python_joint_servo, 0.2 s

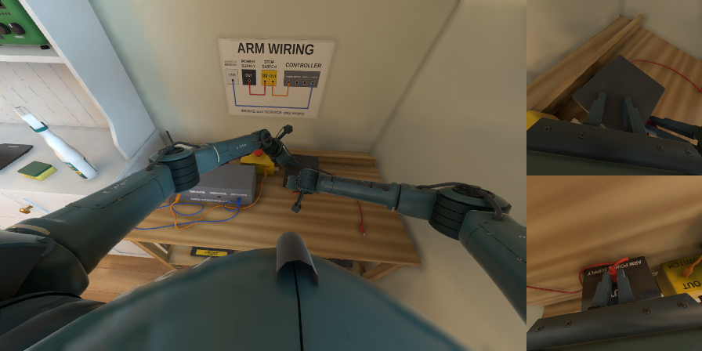R joints 64 22 -97 83 32 -62 -97, 556 -77 55, 56 -1 -83, 3 100 1, 12. L joints 67 4 -85 36 -73 37 -49, 651 -46 106, 33 -63 -70, -88 -47 0, 30. Torso joints 486. Base. Camera 103 11 612, 66 9 -75, 13 -99 0
right.servo_j([1.117, 0.387, -1.694, 1.454, 0.551, -1.081, -1.692])
right.gripper.move(0.012)
left.servo_j([1.168, 0.062, -1.486, 0.633, -1.273, 0.643, -0.847])
left.gripper.move(0.030)
torso.move(0.486)
base.move(0.000, 0.000, 0.000)

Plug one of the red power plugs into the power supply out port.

right.servo_j([1.121, 0.372, -1.689, 1.408, 0.571, -1.058, -1.720])
right.gripper.move(0.000)
left.servo_j([1.153, 0.042, -1.494, 0.598, -1.278, 0.644, -0.858])
torso.move(0.485)
